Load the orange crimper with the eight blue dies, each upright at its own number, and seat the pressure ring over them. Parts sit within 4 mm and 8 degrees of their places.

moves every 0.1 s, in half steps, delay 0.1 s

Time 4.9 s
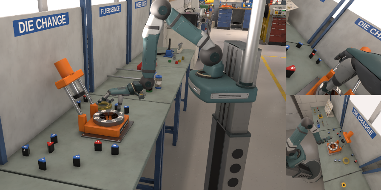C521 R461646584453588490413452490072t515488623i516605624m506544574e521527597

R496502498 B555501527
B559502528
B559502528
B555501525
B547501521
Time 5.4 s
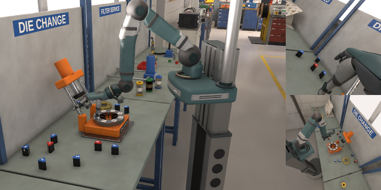C521 R434647564455588485414452481072t515488623i516605624m506544574e494527584

B537501517
B523500511
hold
hold
R503498500 B500500500
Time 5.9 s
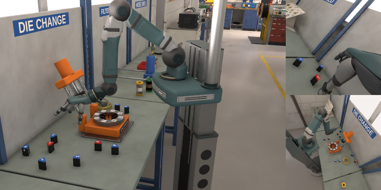C521 R420647552456588483415453476072t515488623i516605624m506544574e479527576

R488506497506498498500
R470514492512496496500
R453522487520492493500
R438528483529486492500t500505501i499495501
R418538475536482489500t500506502i500494502
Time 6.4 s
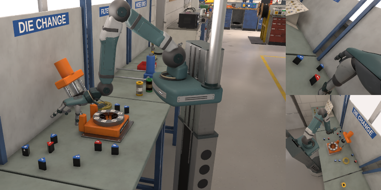C521 R415649551458590489415457470072t515488623i516605624m506544574e478528575

R403546472539478486500t500518504i500482504m500500498
R400548471539476486500t500506500i500493500m501500500
R404546473539474486500t500502499i500499499
R414540476535474487500i500504498m500500501
R426534480527478490500t500502500i500497500
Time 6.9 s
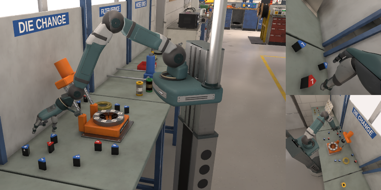C521 R390662545470594515421484441054t515500625i515593626m507544574e470541572

R447526484519484492500t500518501i500481501m500500497
R466518490511490495500t500501500i500501500m500499500
R484508495506494498500i500506499m500500501
hold
hold
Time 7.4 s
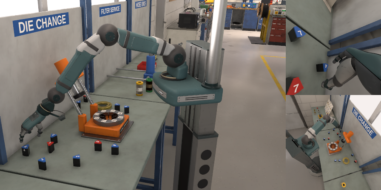C521 R377668542474593526429500430045t515506625i515588626m506543573e465553570

hold
R500512500
R497526500
R497540500
R500548500
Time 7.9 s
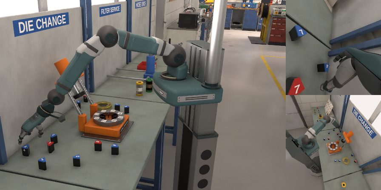C521 R377671542474593527429500429054t515500625i515594625m506544575e465555570

R500546500498500501500
R500540500
R500532500
R500522500
R502510503500500500500
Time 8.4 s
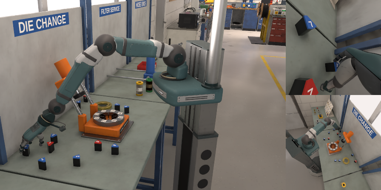C521 R377682542473593526429500429054t515500625i515594625m506544575e463565569

R506502508
R509500516501500502500
R508500519
R509500516501500502500
R507500513
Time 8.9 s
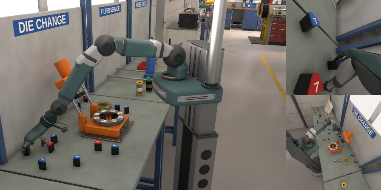C521 R378684545473592527429500430055t515500625i515595625m506544575e462564570

R502498506
R499490498
R496474495
R496458495
R500446497
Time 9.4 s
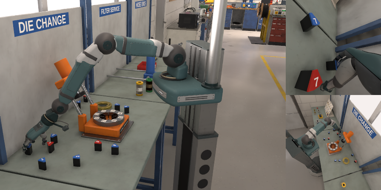C521 R379681546472592527429499430055t515500625i515594625m506544575e463562571

R502440499
R500450500
R498466501
R498484501
hold
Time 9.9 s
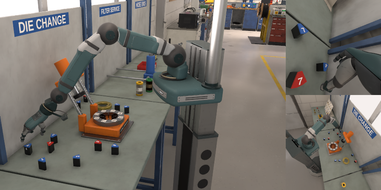C521 R379668545472592527429499429055t515500625i515594625m506544575e466551571

R500500500
hold
hold
R503500500502496503500
R503502500507490507500
R503504500510486510500
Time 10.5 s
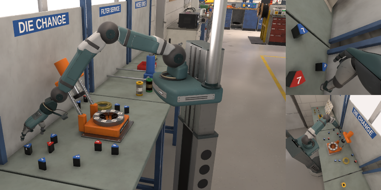C521 R379667545470591528431499428055t515500625i515594625m506544575e466551571

R504504499510486510500
R506504501510488510500
R504502502507488510500
R503502500505494506500
hold
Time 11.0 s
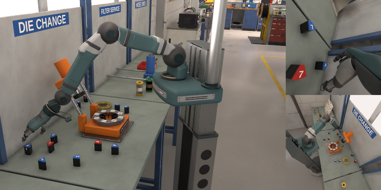C521 R379668546459585531439500420055t515500625i515594625m506544575e466551571

hold
hold
R500512500
R500528500
R497540500502500499500
R497546500
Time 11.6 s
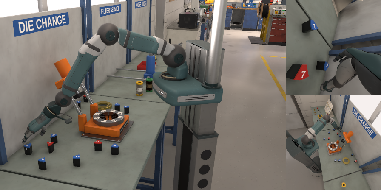C521 R379671545458585531440500420055t515500625i515594625m506544575e465553570

R500546500
R502542499
R502532499
R500522500
R502510506
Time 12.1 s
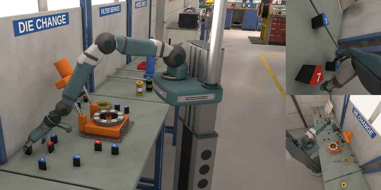C521 R379682545459585532440500420055t515500625i515594625m506544575e463563570

R504502509501500502500
R506500515502500503500
R507500520502500503500
R507500517
R504500512501500502500
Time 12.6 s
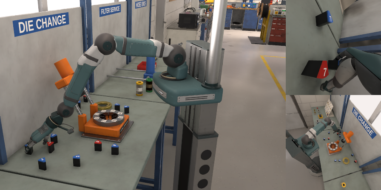C521 R380684548457584532440500420055t515500625i515595625m506544575e462563571

R501496504
R499492498
R498476497
R498460497
R500444497499500498500
